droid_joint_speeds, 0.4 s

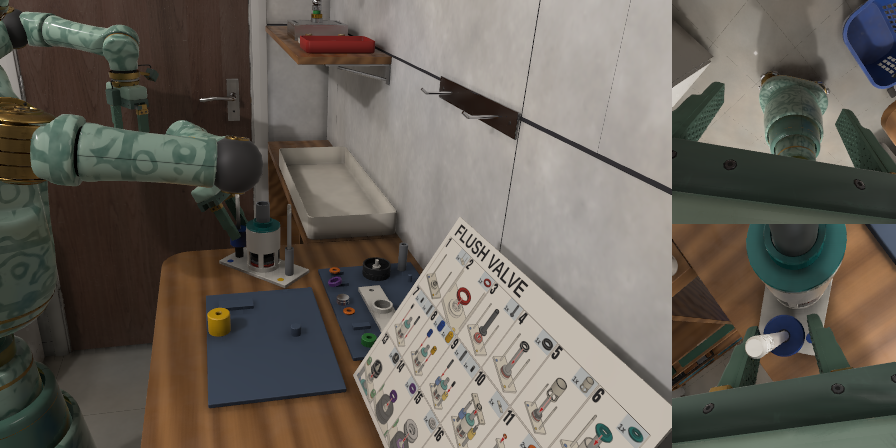R joints 89 39 -95 116 108 -133 4, 468 -234 74, 25 -43 -87, -86 -51 0, 45. L joints 122 38 -106 108 -104 100 -145, 456 162 201, 0 0 -100, 0 -100 0, 110. Torso joints 316. Base. Camera -232 -1150 594, 68 61 -40, 68 -73 3

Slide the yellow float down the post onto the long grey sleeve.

[0.35, 0.02, -0.03, 0.07, 0.40, -0.11, 0.08, 0.59, 0.00, 0.00, 0.00, 0.00, 0.00, 0.00, 0.00, 0.00, 0.000, 0.000, 0.000, 0.000]
